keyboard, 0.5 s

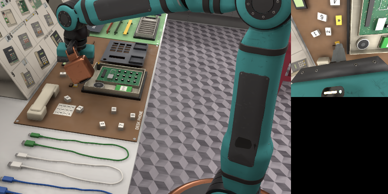R -176 610 958, 0 100 0, 100 0 2, 0. Camera 635, 5 57 82, 100 -8 0

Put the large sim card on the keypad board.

> f15 w2
